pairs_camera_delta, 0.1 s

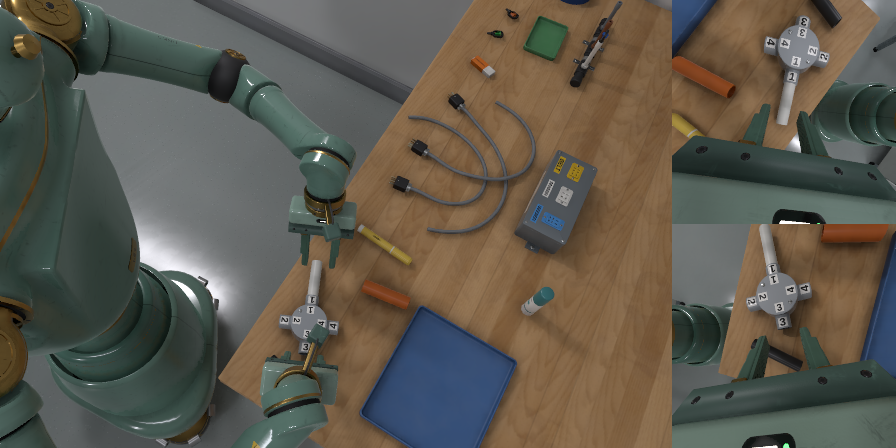R -55 229 922, 0 -6 100, 99 12 1, 44. L -31 63 997, -9 78 62, -99 -11 0, 38. Camera 990, 6 -44 -90

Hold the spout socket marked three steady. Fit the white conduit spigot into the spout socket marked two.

R: position x=+1 y=-5 z=+24 rotation rx=+0.1 ry=-0.1 rz=+0.0 | L: position x=-4 y=+16 z=+16 rotation rx=+0.3 ry=-0.4 rz=+0.2
